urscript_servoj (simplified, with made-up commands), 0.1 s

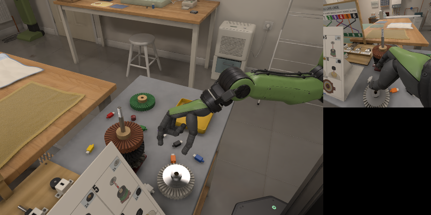R joints -8 -2 112 -52 49, 500 -123 152, 38 47 -79, 80 -61 2, 34, tips 15 13 125, 15 80 126, 6 44 73, -10 41 65. Torso joints 852. Camera 604 251 594, -15 -76 -63, -98 21 -1
servoj([-0.1369, -0.0299, 1.9512, -0.9105, 0.8519])
rq_move(165)
set_thumb([0.015, 0.013, 0.125])
set_index([0.015, 0.080, 0.126])
set_middle([0.006, 0.044, 0.073])
set_ring([-0.010, 0.041, 0.065])
set_torso([0.852])

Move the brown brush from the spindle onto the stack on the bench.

servoj([-0.0642, 0.0527, 2.0006, -1.0330, 0.9536])
set_index([0.015, 0.081, 0.126])
set_middle([0.006, 0.043, 0.074])
